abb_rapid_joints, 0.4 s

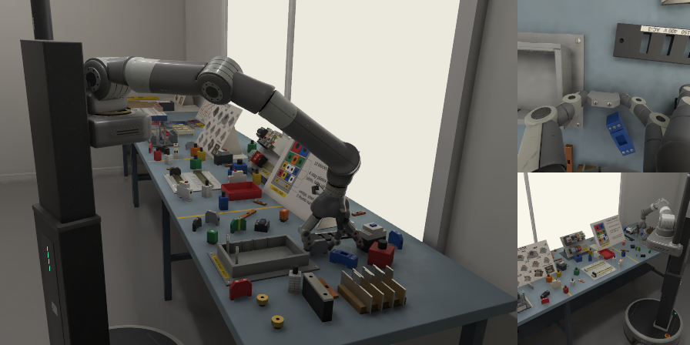R joints 71 82 31 51 -51 75 -46, 434 -553 34, -2 19 -98, 93 -35 -9, 52, tips 0 -39 175, 30 124 158, 0 36 178, -30 123 158. Torso joints 922. Base. Camera -520 -1282 608, 66 69 -29, 73 -68 3
MoveAbsJ [71.2,82.3,30.8,50.7,-50.9,75.0,-46.3], vmax, fine, tool0;
g_MoveTo 52.1;
Set_thumb [0.0,-39.0,175.3];
Set_index [30.3,123.9,157.6];
Set_middle [0.0,36.4,177.7];
Set_ring [-30.3,123.0,158.2];
Set_torso [921.6];
Set_base [0.0,0.0,0.0];

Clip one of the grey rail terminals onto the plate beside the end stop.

g_MoveTo 34.3;
Set_thumb [0.0,-1.8,161.7];
Set_index [30.3,110.6,168.0];
Set_middle [0.0,-16.0,153.8];
Set_ring [-30.3,110.8,167.7];
